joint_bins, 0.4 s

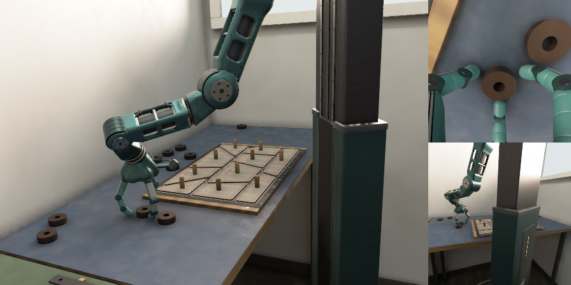R joints -8 17 62 -32 -102 -55, 431 -6 835, 0 0 -100, 44 90 0, 62, tips 0 -40 153, 34 20 153, -34 20 153. Torso joints 831. Base. Camera 287 990 1287, -6 -96 -27, -100 8 -6

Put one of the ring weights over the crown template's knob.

128 126 133 128 126 127 91 128 133 128 125 126 128 132 125 128 128 128 128 128
